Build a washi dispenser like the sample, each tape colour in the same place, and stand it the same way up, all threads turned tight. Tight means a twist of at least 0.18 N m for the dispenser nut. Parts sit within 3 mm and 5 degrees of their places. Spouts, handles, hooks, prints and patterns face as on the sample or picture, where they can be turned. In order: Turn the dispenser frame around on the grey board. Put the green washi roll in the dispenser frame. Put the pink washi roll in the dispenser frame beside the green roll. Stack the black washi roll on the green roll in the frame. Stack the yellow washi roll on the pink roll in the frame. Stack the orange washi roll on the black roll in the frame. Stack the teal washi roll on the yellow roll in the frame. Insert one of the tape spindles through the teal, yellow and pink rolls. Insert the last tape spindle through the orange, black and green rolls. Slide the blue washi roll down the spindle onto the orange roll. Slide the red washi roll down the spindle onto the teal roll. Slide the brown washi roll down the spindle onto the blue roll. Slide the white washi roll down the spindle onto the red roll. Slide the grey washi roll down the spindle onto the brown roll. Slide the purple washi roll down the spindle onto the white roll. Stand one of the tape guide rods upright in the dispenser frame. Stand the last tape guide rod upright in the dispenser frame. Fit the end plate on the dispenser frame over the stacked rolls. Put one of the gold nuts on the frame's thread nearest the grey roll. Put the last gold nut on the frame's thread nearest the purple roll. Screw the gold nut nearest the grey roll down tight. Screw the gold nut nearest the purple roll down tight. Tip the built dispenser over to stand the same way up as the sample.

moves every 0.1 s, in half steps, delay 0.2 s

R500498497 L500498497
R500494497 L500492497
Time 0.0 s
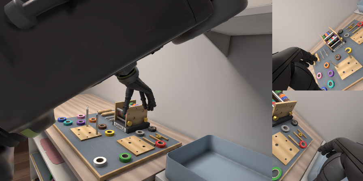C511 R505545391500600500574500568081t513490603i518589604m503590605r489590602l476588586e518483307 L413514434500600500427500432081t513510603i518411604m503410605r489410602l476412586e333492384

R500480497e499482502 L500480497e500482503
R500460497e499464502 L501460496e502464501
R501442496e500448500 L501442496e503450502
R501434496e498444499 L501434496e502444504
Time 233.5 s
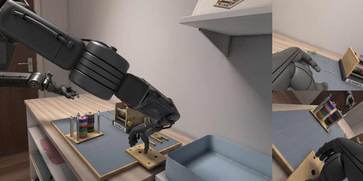C511 R508587404501600505430497571052t513507605i517572605m503572605r490572602l477573592e483511337 L423562485579552467462499407015t513480604i513441605m506463562r492467555l482467549e305536471

R496456495460584503500e480510463
R510448497467590498500e478510462
R520438497476596492500e478506462
R528432498484600488500e478504462
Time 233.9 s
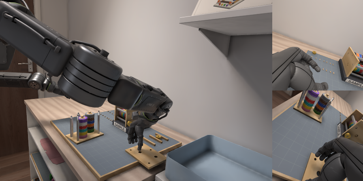C511 R506581403493598483464514592052t513507605i517572605m503572605r490572602l477573592e480513331 L423562485579552467462499407015t513480604i513441605m506463562r492467555l482467549e305536471

R534426500493602485500e480500463
R539420501502600484500e480500466
R542418501510594483500e482498467
R540418502517586483500e484496471
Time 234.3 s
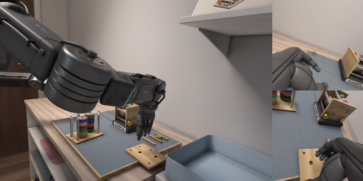C511 R511571402489597479517523596052t513507605i517572605m503572605r490572602l477573592e476513325 L423562485579552467462499407015t513480604i513441605m506463562r492467555l482467549e305536471

R536420501522576484500e484496474
R532424501523566485500e486496478
R527434500522554486500
R521446498518542489500
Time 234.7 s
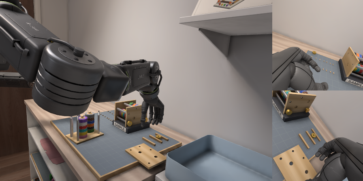C511 R517558403491599492560512579052t513507605i517572605m503572605r490572602l477573592e474512321 L423562485579552467462499407015t513480604i513441605m506463562r492467555l482467549e305536471

R514462498513528492500
R506478499508516496500
hold
hold
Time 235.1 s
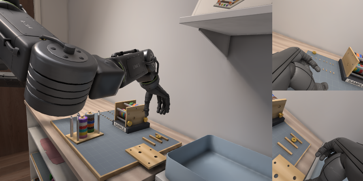C511 R521550403496600503577501564052t513507605i517572605m503572605r490572602l477573592e473512319 L423562485579552467462499407015t513480604i513441605m506463562r492467555l482467549e305536471

R498498499
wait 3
R498500499t500499500m500501500l500501500
R498510499501500498500t500493500i500506500m500506500r500506500l500506498
R498524499t500488500i500512500m500512500r500511500l500510496
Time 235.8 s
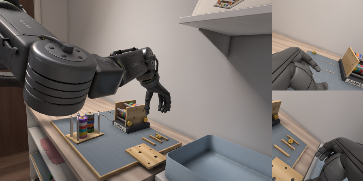C511 R521549403496600505578500562052t513507605i517572605m503572605r490572602l477574592e473512318 L423562485579552467462499407015t513480604i513441605m506463562r492467555l482467549e305536471

R498550499t500484498i500515499m500516500r500513500l500510496
R498576499t500483495i500516495m500517497r500515498l500511494
R498594499t499484493i500516493m500516494r500518494l500513492
R497606500t498489495i500511494r500513495
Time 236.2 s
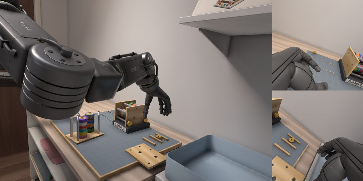C511 R521556403497600505578499562081t513491603i517588604m503589605r490587602l477585588e471514319 L423562485579552467462499407015t513480604i513441605m506463562r492467555l482467549e305536471

R497612500t500494497m500506497r500507496
R497612500l500504497
R498610499l500503497
R498604499
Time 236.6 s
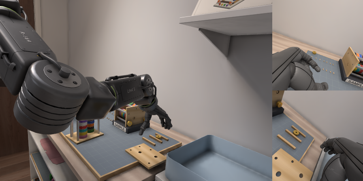C511 R521573404497600505578499562081t512480598i517599598m503599600r489600596l477594581e467522321 L423562485579552467462499407015t513480604i513441605m506463562r492467555l482467549e305536471

R498584499
R496560499l499502498
R497534498
hold
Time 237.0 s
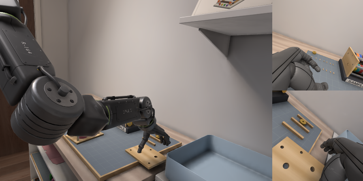C511 R521588404497600505578499563081t512480598i517599598m503600600r489600596l477594581e464528325 L423562485579552467462499407015t513480604i513441605m506463562r492467555l482467549e305536471

R498504499
hold
hold
hold
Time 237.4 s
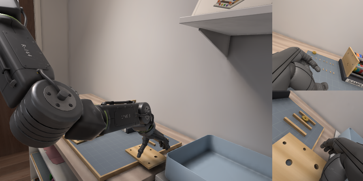C511 R521590403497600505578499562081t512480598i517599598m503600600r489600596l477594581e464529326 L423562485579552467462499407015t513480604i513441605m506463562r492467555l482467549e305536471

hold
hold
R500498500
hold
hold
R498498499
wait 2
R498516496
R497534493
R497542493
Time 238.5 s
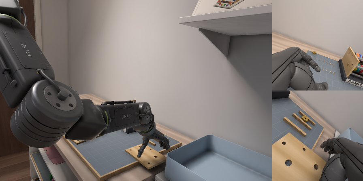C511 R522590403497600505578499562081t512480598i517599598m503600600r489600596l477594581e464529326 L423562485579552467462499407015t513480604i513441605m506463562r492467555l482467549e305536471

R498536496
hold
R498510499
hold
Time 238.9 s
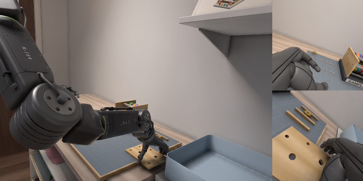C511 R522596403497600505578499562081t512480598i517599598m503600600r489600596l477594581e463531327 L423562485579552467462499407015t513480604i513441605m506463562r492467555l482467549e305536471

hold
hold
Rt500502501i500498501m500497502r500498501l500494504
Rt500505503i500496503m500495503r500496503l500490507
Rm500495503
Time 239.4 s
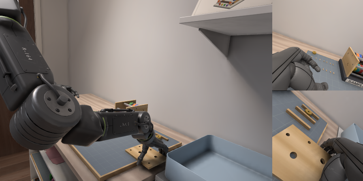C511 R521597403497600505578499562081t512480598i517599598m503599600r489599596l477593582e462532327 L423562485579552467462499407015t513480604i513441605m506463562r492467555l482467549e305536471

Ri500496503m500495503r500496503l499496503
Rt501498498i500499500m500495502r500495503l500496502
Rt501507503i500496502m500499500r500494503l500503498
Rt500517505i500493503m500498500
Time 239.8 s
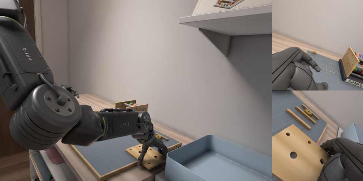C511 R522596403497600505578499562081t513482600i517596601m503594603r490595600l477583588e462532327 L423562485579552467462499407015t513480604i513441605m506463562r492467555l482467549e305536471

Rt499525506i500489504m500497500r500497501
Rt499525505i500488503m500495500r500496501
hold
Rt499522504m500494501
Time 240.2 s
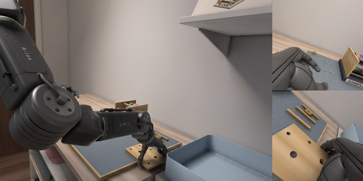C511 R521596402497600505578499562081t513486601i517595601m503594603r489594601l477587586e463531327 L423562485579551467462499407015t513480604i513441605m506463562r492467555l482467549e305536471

R500498500i500488504
R498494499t499521504
R498490499
R497484500
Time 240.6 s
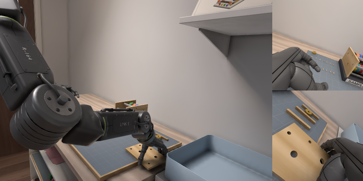C511 R521596403497600505578499562081t513486602i517595601m503595602r489594600l477587586e463531327 L423562485579552467462499407015t513480604i513441605m506463562r492467555l482467549e305536471

R496478502500498500500
R488470506500494500500
R475452514500482500500
R460430525500472500500
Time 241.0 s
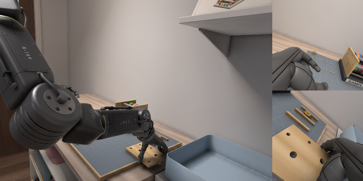C511 R521593403497600505578499563081t513486602i517595601m503595602r489594600l477587586e463530326 L423562485579552467462499407015t513480604i513441605m506463562r492467555l482467549e305536471

R445408534500462500500
R435394542500454500500t498520503i500487504r501494502
R428386544500450500500
R425386545500448500500
